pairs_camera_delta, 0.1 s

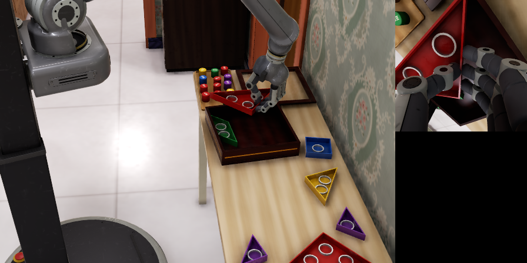R 209 -100 1829, -17 71 68, 82 49 -31, 0, tips 0 -11 174, 30 9 177, 0 9 177, -30 9 177. Base. Camera 1814, 0 -80 -60

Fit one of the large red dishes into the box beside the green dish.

position x=-1 y=+11 z=+8 rotation rx=-1.0 ry=+0.6 rz=-0.8 thumb thumb_x=+0 thumb_y=+26 thumb_z=-15 index index_x=+0 index_y=-14 index_z=-6 middle middle_x=+0 middle_y=-14 middle_z=-6 ring ring_x=+0 ring_y=-14 ring_z=-6
